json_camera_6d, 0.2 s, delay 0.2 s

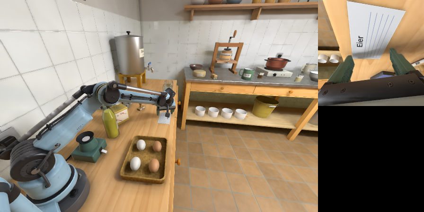R 39 43 836, -8 52 85, -98 9 -15, 86. Camera 490, 0 -86 -51
{"arm": {"position": [0.039, 0.043, 0.836], "rotation": [0.152, 0.852, -0.502, -0.985, 0.087, -0.151], "gripper": 0.086}}

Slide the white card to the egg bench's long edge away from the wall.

{"arm": {"position": [0.038, 0.047, 0.826], "rotation": [0.108, 0.862, -0.495, -0.992, 0.063, -0.106], "gripper": 0.046}}
